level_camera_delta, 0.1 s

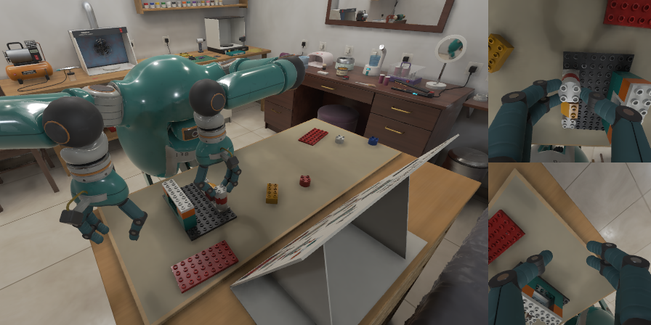R -255 380 326, -5 100 0, -100 -5 3, 46, tips 0 -32 145, 12 31 146, -12 31 146. L -69 401 484, 3 100 3, -83 4 -56, 22, tips 0 22 144, 12 -18 146, -12 -16 146. Base. Camera 1334, -1 56 83, 100 2 0

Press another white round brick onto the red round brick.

R504493502500500500501t500500500i500500500m500500500 L500501500501500500501t500501500i500499500m500499500 B500500500
